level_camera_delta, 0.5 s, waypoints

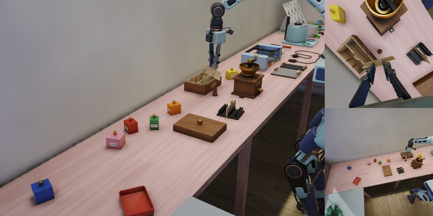R 256 547 1678, -2 100 5, 49 6 -87, 27. Base. Camera 1504, -1 43 90, 100 3 0

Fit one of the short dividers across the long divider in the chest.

R451522596502452502474
